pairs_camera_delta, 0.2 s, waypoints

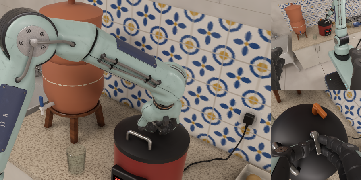R 68 118 1085, -5 49 87, 97 -18 16, 6, tips 0 -12 175, 15 13 178, -15 19 180. L -787 -10 500, 65 19 74, 60 47 -65, 152, tips 0 92 177, 15 -91 178, -15 -91 178. Camera 901, 6 -87 -48

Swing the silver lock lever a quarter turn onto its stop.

R: position x=-9 y=+1 z=-3 rotation rx=-1.1 ry=+8.6 rz=+5.1 grip=-6 thumb thumb_x=+0 thumb_y=+15 thumb_z=-8 index index_x=+0 index_y=-18 index_z=-8 middle middle_x=+0 middle_y=-24 middle_z=-10 | L: position x=-1 y=+0 z=-1 rotation rx=+0.1 ry=+0.0 rz=-0.1
